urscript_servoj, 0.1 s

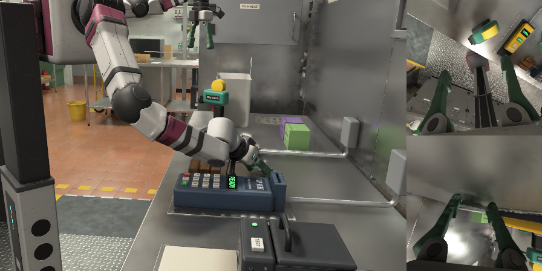R joints -15 46 69 -76 21 -63, 397 -488 24, 77 0 -64, 0 100 0, 53. L joints 97 -3 26 -160 115 -150, 523 -63 355, 0 0 -100, 0 -100 0, 100. Torso joints 904. Camera -362 -1099 397, 64 72 -28, 76 -65 3
servoj([-0.2655, 0.8045, 1.2105, -1.3308, 0.3662, -1.1005]) # right
rq_move(120) # right
servoj([1.6925, -0.0582, 0.4520, -2.7844, 2.0022, -2.6110]) # left
rq_move(0) # left
set_torso([0.904])

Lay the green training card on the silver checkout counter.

servoj([-0.2654, 0.8047, 1.2103, -1.3320, 0.3666, -1.0991]) # right
rq_move(86) # right
